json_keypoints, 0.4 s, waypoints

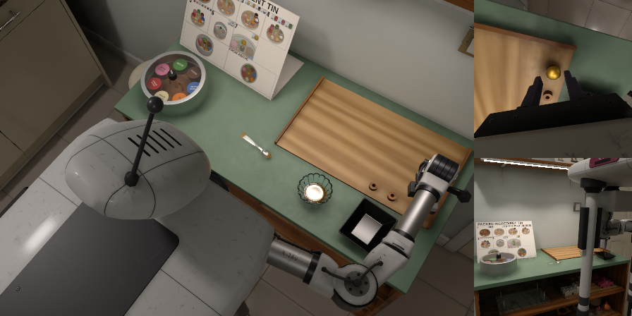R 650 -394 51, -1 0 -100, -90 -44 1, 43. Base. Camera 45 -337 1312, 31 32 -89, 58 -81 -9
{"arm": {"points": [650.2, -393.2, 171.0, 678.0, -379.9, 50.8, 621.1, -407.7, 51.2]}, "base": [0.0, 0.0, 0.000]}

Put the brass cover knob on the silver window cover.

{"arm": {"points": [648.7, -394.6, 143.6, 676.7, -381.4, 23.4, 619.7, -409.2, 23.8]}, "base": [-0.5, -0.1, 0.000]}
